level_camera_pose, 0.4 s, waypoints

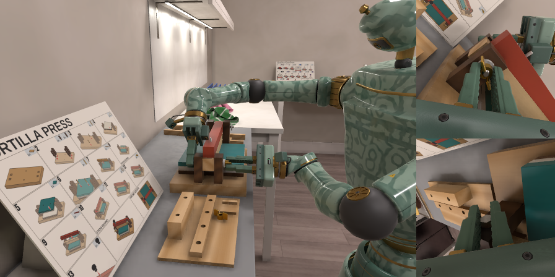R -52 310 797, -9 77 -64, 10 64 76, 14. L 61 310 784, -99 -1 14, 11 -63 77, 15. Base. Camera 397, 0 29 96, 100 1 0
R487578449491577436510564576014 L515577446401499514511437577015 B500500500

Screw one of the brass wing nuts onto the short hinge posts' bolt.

R487578449491577436510564576000 L515578446401499514513530594000
